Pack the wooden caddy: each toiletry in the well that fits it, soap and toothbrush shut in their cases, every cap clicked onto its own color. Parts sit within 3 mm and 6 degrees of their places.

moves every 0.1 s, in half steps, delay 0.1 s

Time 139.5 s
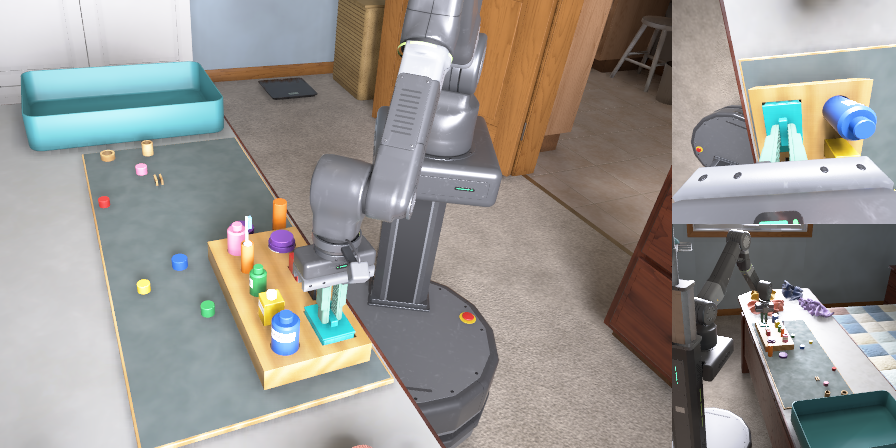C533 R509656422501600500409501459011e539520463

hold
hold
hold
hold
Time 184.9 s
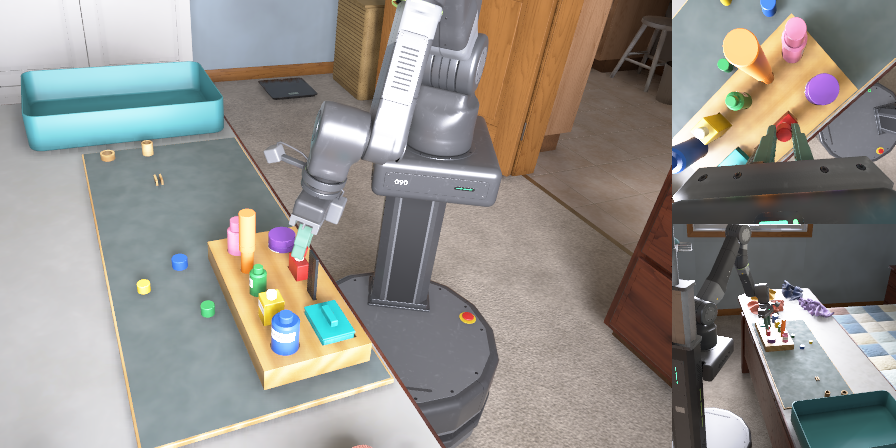C533 R496648453480598505525500597021e535507477

R498504503495500479500
R500504503493500475500
R504504501493500475500
R503510500494500484500
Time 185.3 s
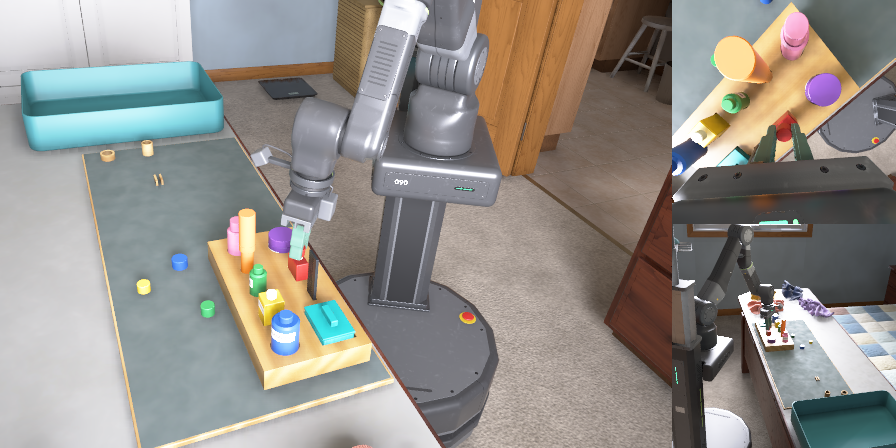C533 R495649454495600501525500597021e530508479

R502516501
R502518501
R502522501
R500524503
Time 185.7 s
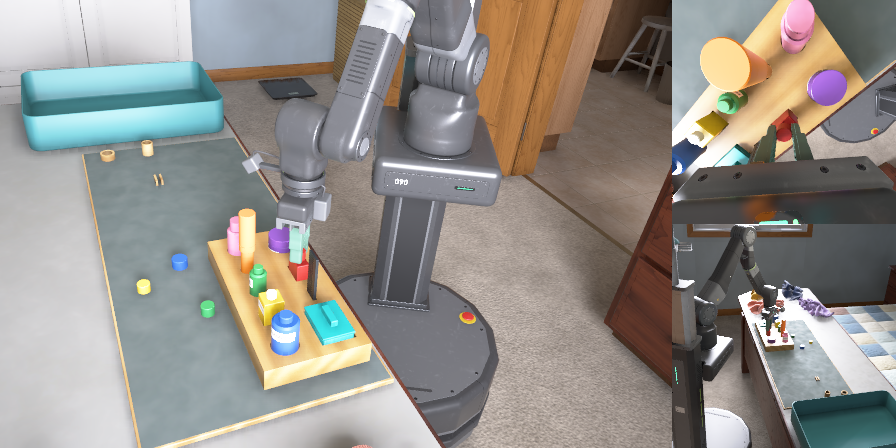C533 R496650453500600499525501597021e528509478

R500522503
R500512503
R500502503
R500500503
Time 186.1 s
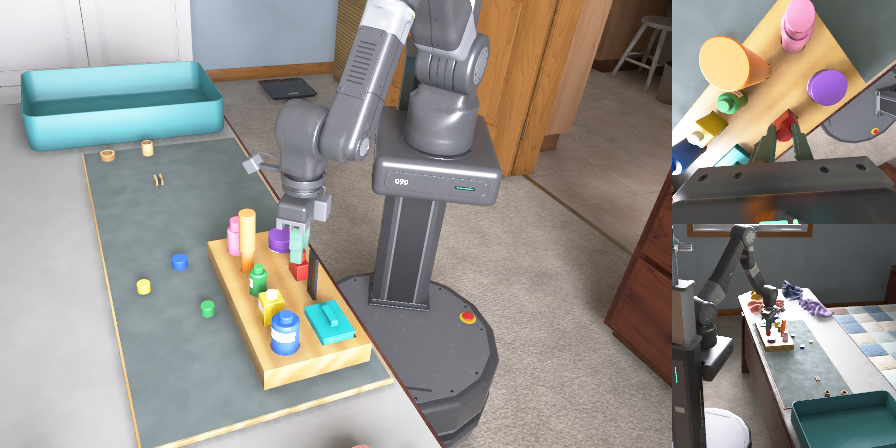C533 R496650453500600499525501597021e529509479

hold
hold
R500500503502500501513
hold
hold
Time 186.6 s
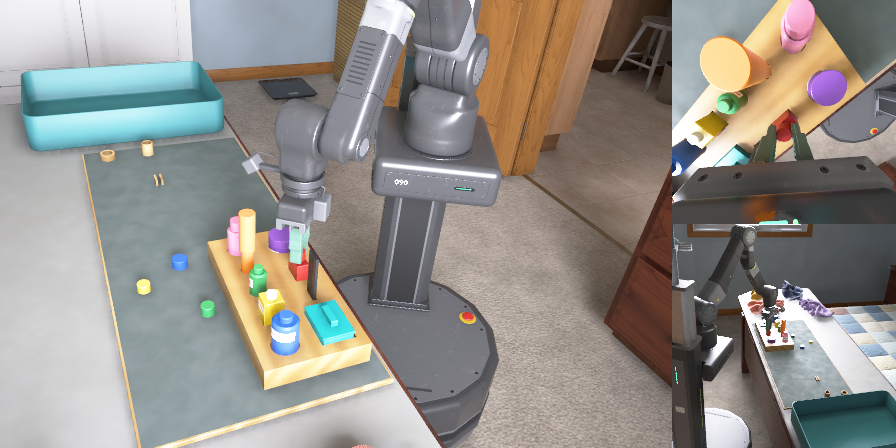C533 R496650453500600500525500597021e529509479

hold
hold
hold
R502488501
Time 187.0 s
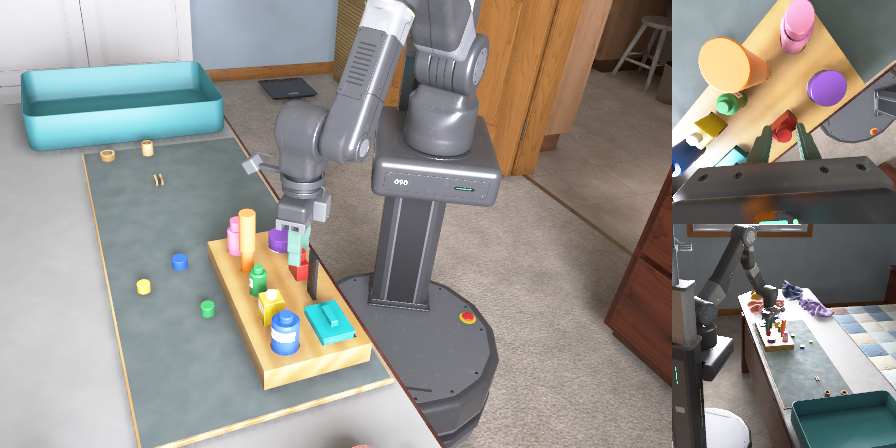C533 R495651453500600500525500597034e528509478

R502466501
R502438501
R500414503
R487404501
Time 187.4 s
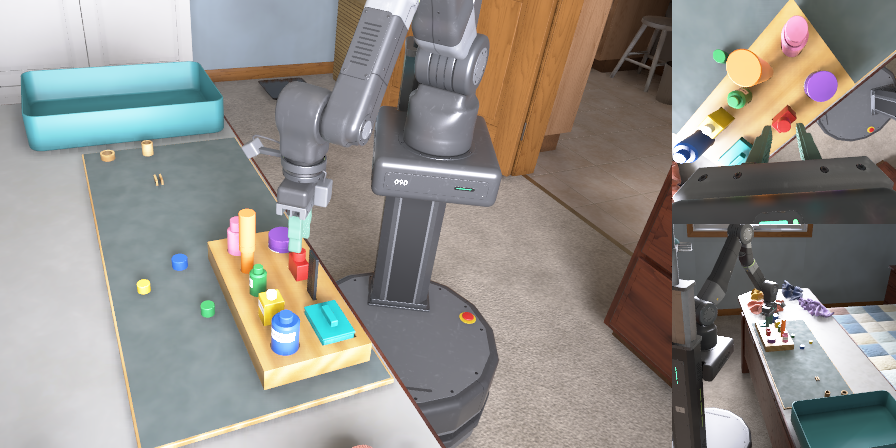C533 R495638453500600500525500597034e533502486

R462406498
R436432494
R413468492
R399496490498500499503
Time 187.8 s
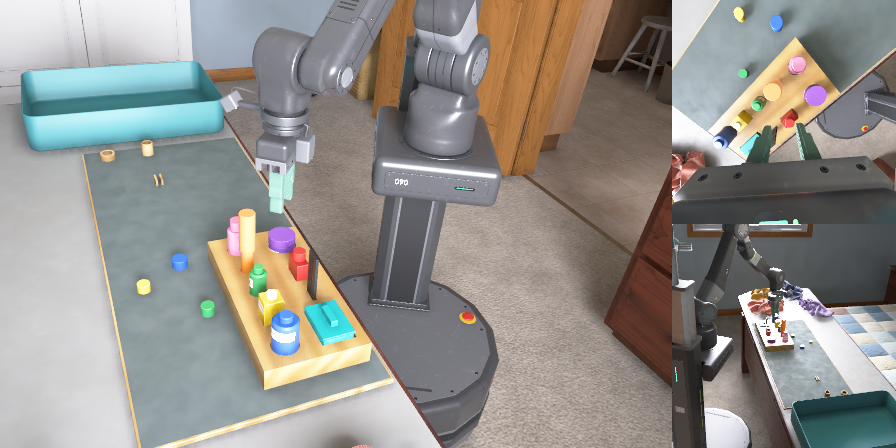C533 R482624452500600500525500597034e531498494

R395512489
R394518491500500500504
R395520492
R397520490
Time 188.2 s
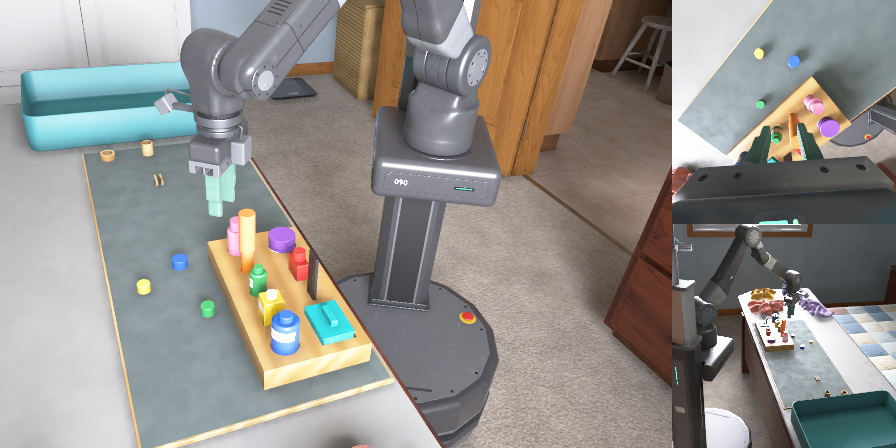C533 R461627450501600500525500597038e520505490

R397522490
R404532490
R414550493
R433572494
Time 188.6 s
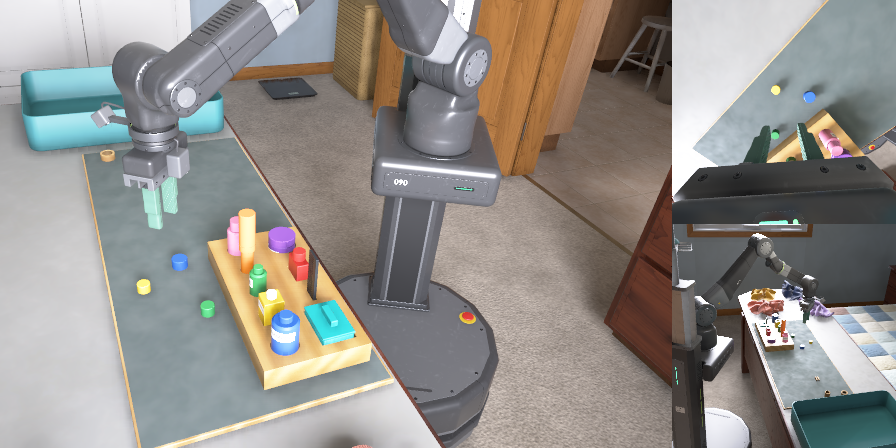C533 R437635447501600500525500597038e502522485

R458590497
R480592498
R494578501
R502556501
